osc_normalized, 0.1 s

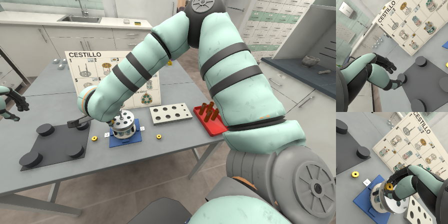R 494 -79 114, 0 1 -100, 96 -28 -1, 15, tips 12 25 104, 19 53 105, 5 52 105. L 588 135 202, 0 0 -100, -94 34 0, 28, tips 13 -19 105, 20 -59 106, 5 -60 106. Base. Camera 142 -52 495, 52 -47 -71, -60 -79 9

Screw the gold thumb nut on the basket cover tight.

[-0.003, -0.001, 0.006, 0.003, -0.005, -0.235, 1.00, 0.000, 0.000, 0.000, 0.005, 0.006, 0.003, 0.000, 0.006, -0.001, -0.001, 0.003, 0.000, 0.000, 0.000, 0.000, 0.31, 0.000, 0.000, 0.000, 0.000, 0.000, 0.000, 0.000, 0.000, 0.000, 0.000, 0.000, 0.000]
